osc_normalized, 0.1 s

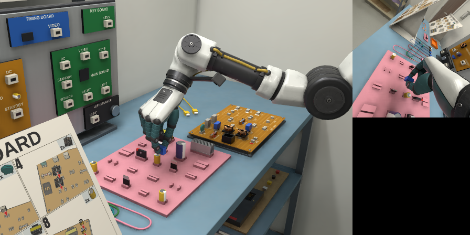R 596 -157 82, 2 3 -100, 48 88 4, 0, tips 15 36 124, 16 58 125, 6 44 65, -10 41 58, -21 41 53. Base. Camera 420 589 489, 17 -90 -40, -98 -20 3

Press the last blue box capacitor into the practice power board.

[-0.041, -0.111, 0.028, -0.001, -0.001, -0.110, 1.00, 0.000, 0.000, 0.000, 0.000, 0.000, 0.000, 0.000, 0.006, -0.004, -0.006, 0.005, -0.005, 0.000, 0.001, -0.007, 0.000, 0.000, 0.000]
